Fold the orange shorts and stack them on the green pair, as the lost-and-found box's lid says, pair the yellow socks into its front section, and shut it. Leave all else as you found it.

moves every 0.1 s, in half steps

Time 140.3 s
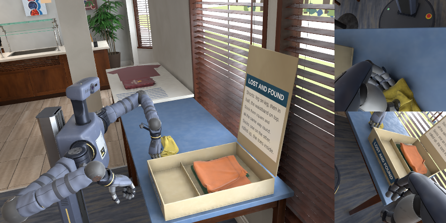C522 R436692493500600500561500579026t515526624i521567625m504568625r488567622l472570609e350669457 L467730637532583547546444569029t515476624i521432625m504432625r488432622l472429609e443658702

L502502503t500497500i500505500m500505500r500506500l500505500
L502502503t500497500i500505500m500505500r500506500l500505500
L501504502i500505500m500505500r500506500l500506500
Lt500497500i500505500m500505500r500506500l500506500
L501502502t500497500i500505500m500505500r500506500l500506500
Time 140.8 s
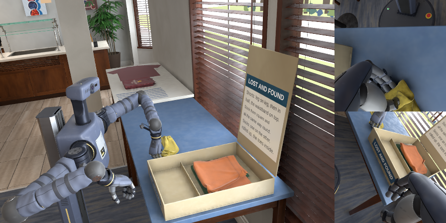C522 R435692493500600500561500579026t515526624i521567625m504568625r488567622l472570609e350669457 L467731637532583547546444569017t515472624i521440625m504440625r488442622l472438609e443658702

L501502502t500496500i500505500m500505500r500506500l500506500
L502502503t500496500i500505500m500505500r500506500l501506500
L502502503t500496500i500506500m500505500r500506500l501506500
L501502502t500496500i500506500m500505500r500506499l500506500
Lt500495500i500506499m500505500l500505500
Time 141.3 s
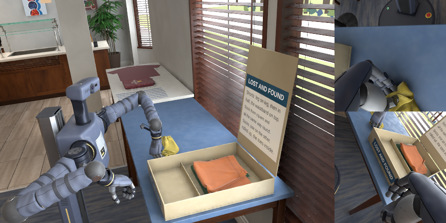C522 R435692493500600500561500579026t515526624i521567625m504568625r488567622l472570609e350669457 L467731638532583547546444569005t515468624i521448626m504448626r487451622l472448610e443659702

Lt500495500i500506498m500506500
Lt500494500
Lt500496499i500501499m500502499
Lt501481494i499509497m501506497
Lt504466485i498518492m502510494
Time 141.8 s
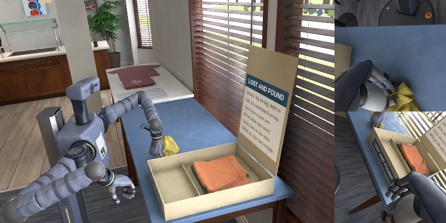C522 R435692493500600500561500579026t515526624i521567625m504568625r488567622l472570609e350669457 L467731638532583547546444569001t515466625i521450625m503451626r487453621l472451610e443659702

Lt506457477i497524488m502514492
hold
hold
Lt506457476i497524487
hold
hold
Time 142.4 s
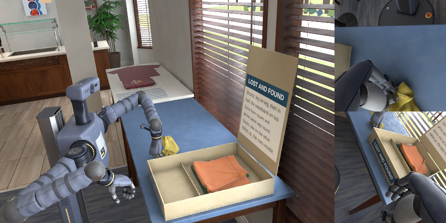C522 R435692493500600500561500579026t515526624i521567625m504568625r488567622l472570609e350669457 L467731638532583547546444568000t516465625i521451625m504452626r487453621l472451610e443659702

L499494503493500504500
L500488504488500508500e484498515
L504484507485500510500e480496517
L504482507482500512500
L504482507482500512500
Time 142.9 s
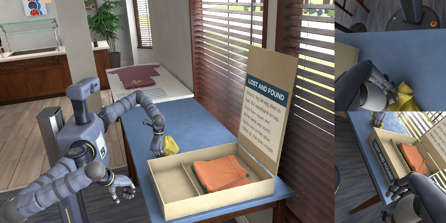C522 R435692493500600500561500579026t515526624i521567625m504568625r488567622l472570609e350669457 L468728638524590535550457575000t516465625i522450625m504452626r487453621l472451610e439659707

L504484507480500513500
L507486507478500514500
L509486511478498514500
L509486513478498514500
L509486513476498515500
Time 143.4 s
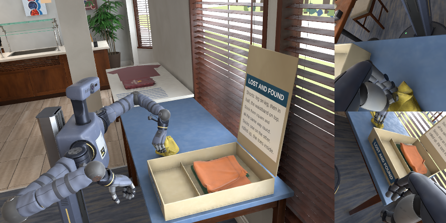C522 R436692493500600500561500579026t515526624i521567625m504568625r488567622l472570609e350669457 L469724640511598516554481582000t516464624i522450626m504452626r487453621l472451610e433662712

L510488515478498517500
L513490516476498515500
L513492516475496516500
L511492517475496516500
L511494517475496514500
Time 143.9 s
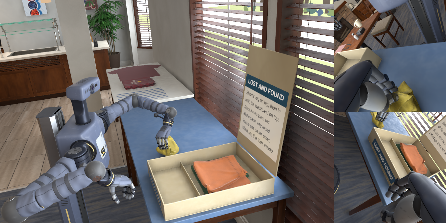C522 R436692493500600500561500579026t515526624i521567625m504568625r488567622l472570609e350669457 L472721644496600492552509585000t516464624i522449626m503452626r487453621l472451610e429667714

L512496518475496514500
L514496517475496516500e499508503
L514498517475496516500
L512500518475496514500t505459477
L513502520475496514500
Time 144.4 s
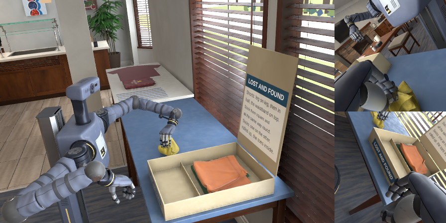C522 R436692493500600500561500579026t515526624i521567625m504568625r488567622l472570609e350669457 L475720648483593468546536581000t516463624i522449626m503452626r487453621l472451610e429671715

L513502520477496512500
L512504518477494512500
L511506517479494511500
L510508515480496510500e507532493
L510510515480496510500e505540492
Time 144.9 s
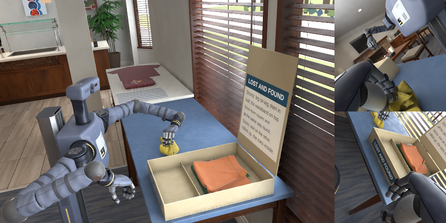C522 R435692493500600500561500579026t515526624i521567625m504568625r488567622l472570609e350669457 L478721652475582448537557573000t516462624i522449626m503452626r487453621l472451610e430677713

L510510515482496509500e506538491
L510510515484496508500e502532492
L508508512485496507500
L504506507492498505500
hold
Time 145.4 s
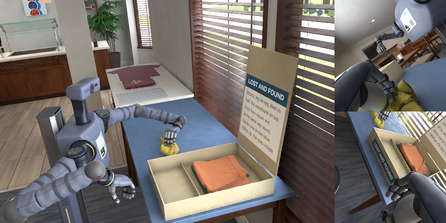C522 R436692493500600500561500579026t515526624i521567625m504568625r488567622l472570609e350669457 L480723655471573438530568566000t516462624i522448626m503452626r487453621l472451610e431685711

hold
hold
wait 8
L499502503498498501500
L502504506498496501500e494512502
L503504508497494499500e494518502
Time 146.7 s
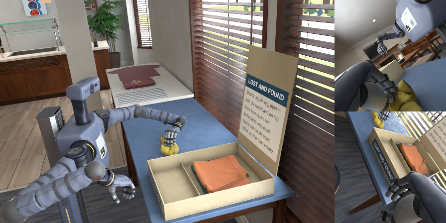C522 R435692493500600500561500579026t515526624i521567625m504568625r488567622l472570609e350669457 L480723655472573437530569566000t516462624i522448626m503452626r487453621l472451610e430686711

L504506509496494500500
L504506509497494502500
L503506508497494502500e496512500
L503504508496494500500e491514501
L503506508498494501500e489512502
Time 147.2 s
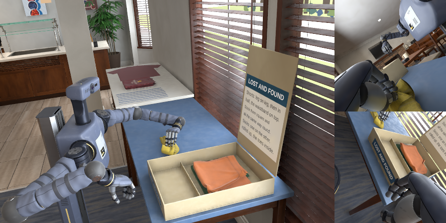C522 R436692493500600500561500579026t515526624i521567625m504568625r488567622l472570609e350669457 L481725657475570433525571565000t516462624i522448626m503452626r487453621l472451610e428689712

hold
hold
hold
hold
L500498500t504465481i497522489m501509494r500497501l499497500
L501494502t501488494i499499499m500491499r499487502l497488502
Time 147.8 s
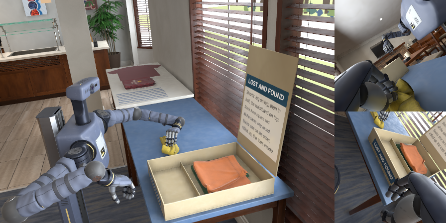C522 R435692493500600500561500579026t515526624i521567625m504568625r488567622l472570609e350669457 L481725658476570433523571566000t516462624i522448626m502452626r488453621l472450610e428690712

L501494502t499517501i499478501m500474501r499470502l498474502e499508498
L501494502502500499500t499530502i499474500m501470501r500468500l501468499e494510499
L499496503t499534502i499476499m502478500r501481499l503476498
L499494503t500518500i500485498m502486499r501490498
L501496502t500505499r500495499l501496499
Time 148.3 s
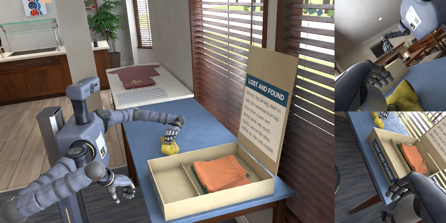C522 R435692493500600500561500579026t515526624i521567625m504568625r488567622l472570609e350669457 L482724659476571433524571566052t515488625i520421626m503422626r487421622l472416610e427691712

L501494502502500499500
L504488507508500497500r500498500
L505480511516500495500
L505476511519500493500i500501500
L505476511519500493500
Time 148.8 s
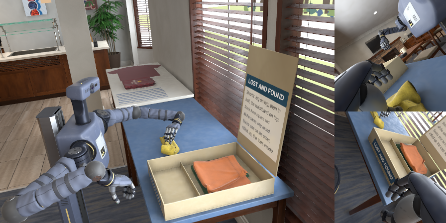C522 R435692493500600500561500579026t515526624i521567625m504568625r488567622l472570609e350669457 L483720661479578441526563573059t515490624i521416625m504416626r487416622l472414609e427687713

L504476507522500493500
L500478500523500492500
L497480495523502492500
L496480493525502491500
L495480489527502490500
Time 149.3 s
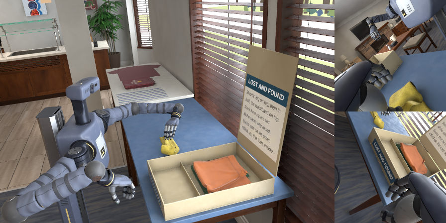C522 R435692493500600500561500579026t515526624i521567625m504568625r488567622l472570609e350669457 L483714662485590460531543585058t515490624i521417625m504416626r487416622l472414609e425681716

L493482485527504490500
L492484484527504490500
L492486484527502490500
L494488483528502489500e499476503
L493492481528502489500
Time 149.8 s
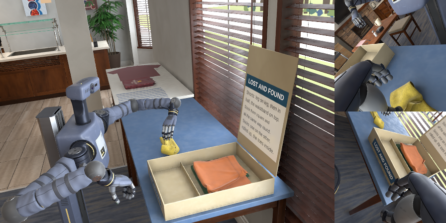C522 R435692493500600500561500579026t515526624i521567625m504568625r488567622l472570609e350669457 L481711658494599486537515592058t515490624i521417625m504416626r487416622l472414609e426675716

L490494480526504488500
L491498482526504488500
L491500482527504487500
L491502482526504488500
L491502482524504489500
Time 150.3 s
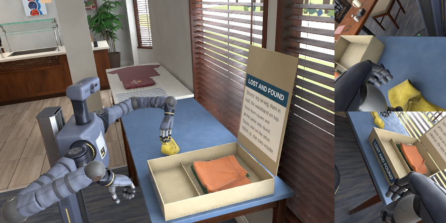C522 R435692493500600500561500579026t515526624i521567625m504568625r488567622l472570609e350669457 L479710654506599512540487591058t515490624i521417625m504416626r487416622l472414609e428672715

L491502479524504489500
L491502479524504489500
L491506482522504490500
L492506484521504491500e518486488
L492506484521502491500e518482488
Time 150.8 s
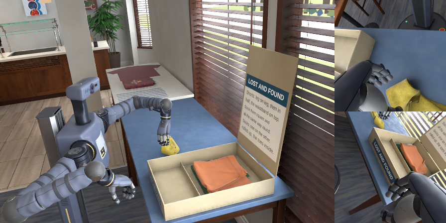C522 R436692493500600500561500579026t515526624i521567625m504568625r488567622l472570609e350669457 L477711650517593533541463583058t515490624i521417625m504416626r487416622l472414609e433669712

L492508484518502491500e516484487
L494508487515504493500
L497504492
L499502498502500499500
hold
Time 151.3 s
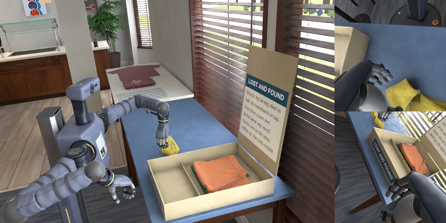C522 R436692493500600500561500579026t515526624i521567625m504568625r488567622l472570609e350669457 L476713647522588542540452578058t515490624i521417625m504416626r487416622l472414609e436667709

hold
L500504500502498499500t500495500i500505500m500504500r500504500l500504500
L501508497504498500500m500505500r500505500l500505500
L502512496504496500500t500495500m500505500r500505500
L505514497505494497500t501490499i500504500m500503499
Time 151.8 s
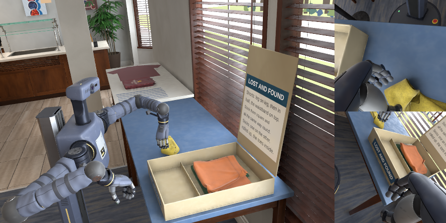C522 R436692493500600500561500579026t515526624i521567625m504568625r488567622l472570609e350669457 L477714647522587545538450578049t515486624i521422625m504421626r487421622l472419609e437668709

L503516498507494496500t500499500i500501500m500501500
L503518498507494496500t500492499i500505499m500503499
L503520498506494498500t500503500i500499500m499500500
L502522499508496497500
L502524499507498496500m500499501
